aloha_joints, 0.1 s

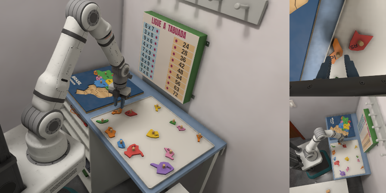R joints 1 27 122 0 31 -8, 500 -5 817, 0 0 -100, 14 -99 0, 30. Torso joints 430. Camera -298 -617 1580, 71 41 -57, 56 -82 10
[0.011, 0.473, 2.127, -0.006, 0.537, -0.141, 0.27, 0.430]

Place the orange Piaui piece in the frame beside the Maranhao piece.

[0.011, 0.472, 2.127, -0.005, 0.537, -0.150, 0.27, 0.430]
